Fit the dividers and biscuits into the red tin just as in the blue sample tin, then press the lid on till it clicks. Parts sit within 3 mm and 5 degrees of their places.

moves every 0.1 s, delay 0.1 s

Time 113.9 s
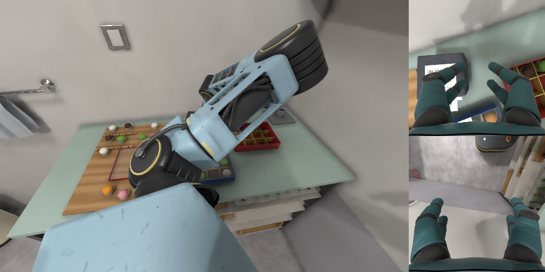C545 R618580221500600500464500593112t519434631i519566631m481566631r481434631e586536153 L505609406509584554599499484038t519527631i519473631m481473631r481527631e534523319 E570544

L410500504500476501500e477503532
L410500503500477501500e474506534
L409502503500477501500e470509536
L407503503500476501500e465511537
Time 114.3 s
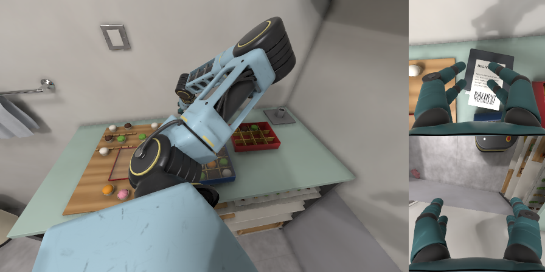C545 R618580221500600500464500593112t519434631i519566631m481566631r481434631e586536153 L475609407495584554599499511038t519527631i519473631m481473631r481527631e526523330 E570544

L407504504500476501500
L409505504500476501500
L416506503500478501500
L426508502500481501500
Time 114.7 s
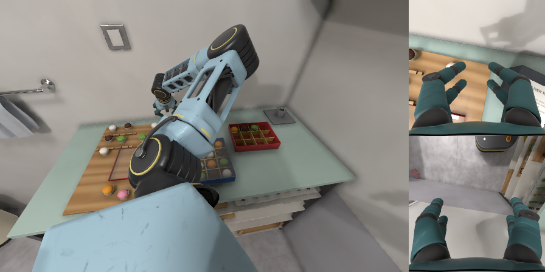C545 R618580221500600500464500593112t519434631i519566631m481566631r481434631e586536153 L445611409481584550593499537038t519527631i519473631m481473631r481527631e513527342 E570544

L447510501501486501500
L466512500501491501500
L483510499
L493507499
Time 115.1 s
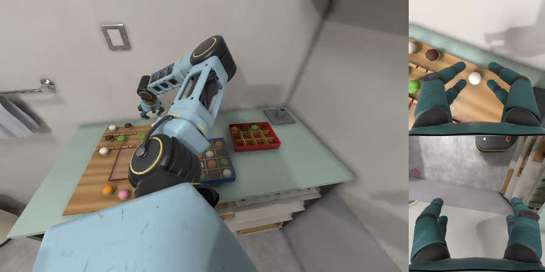C545 R618580221500600500464500593112t519434631i519566631m481566631r481434631e586536153 L429614409473584547586500551038t519527631i519473631m481473631r481527631e503533349 E570544

hold
hold
hold
hold
L499504499t500503500i500496500m500497500r500503500
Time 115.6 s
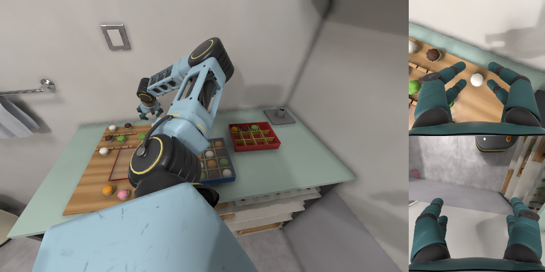C545 R618580221500600500464500593112t519434631i519566631m481566631r481434631e586536153 L427615409472584547586500551038t519527631i519473631m481473631r481527631e502535350 E570544

L499509499
L499519500t500503500e491504504
L499527501
L499530500
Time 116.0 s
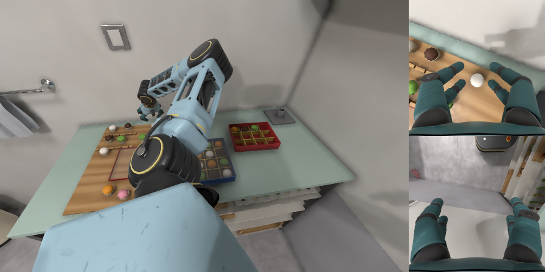C545 R618580222500600500464500593112t519434631i519566631m481566631r481434631e586536153 L427618409472584547586500551043t519530631i519470631m481470631r481530631e500535350 E570544

L499527499
L499518499
L500510499
hold
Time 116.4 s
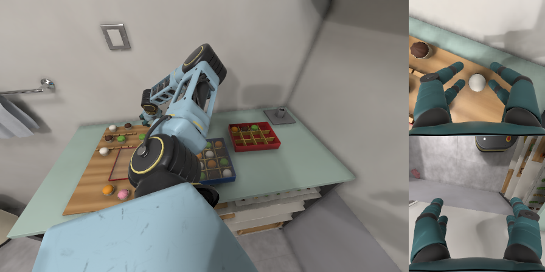C545 R618580221500600500464500593112t519434631i519566631m481566631r481434631e586536153 L427628410472584547586500551044t519530631i519470631m481470631r481530631e497539352 E570544

hold
hold
L500500498t500494500i500506500m500506500r500494500
Lt500488500i500512500m500512500r500488500
Lt500488500i500512500m500512500
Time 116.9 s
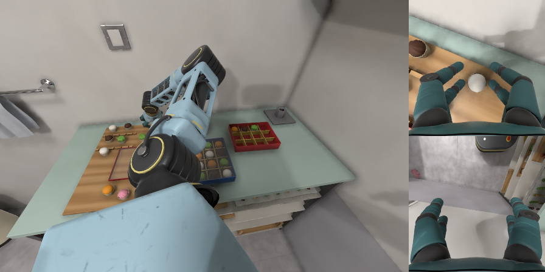C545 R618580221500600500464500593112t519434631i519566631m481566631r481434631e586536153 L427629410472584547586500551043t519529631i519470631m481471631r481529631e497539352 E570544

Lt500495500i500505500m500505500r500495500
Lt500501499i500502498m500504498r500496498
Lt500501499i500503498m500507497r500493497
L499497499
